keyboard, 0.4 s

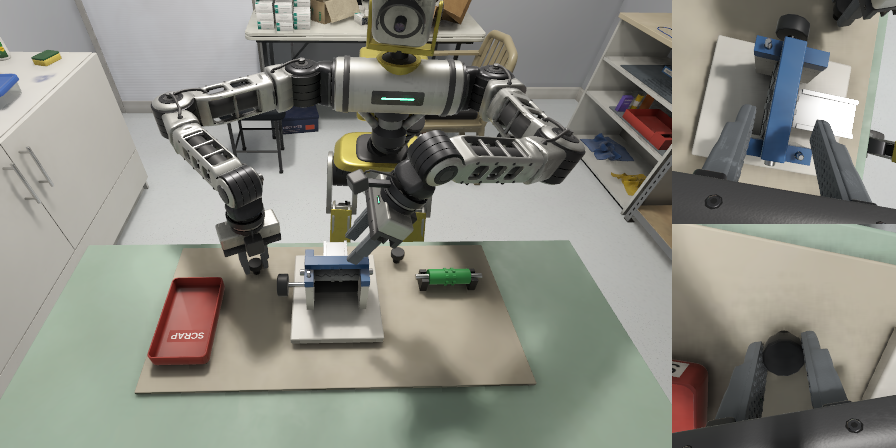R -158 624 504, -1 100 0, 90 1 43, 28. L 40 490 441, -50 87 -1, -2 0 100, 44. Camera 1498, 1 71 71, 100 -2 0

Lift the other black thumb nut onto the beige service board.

R> z24
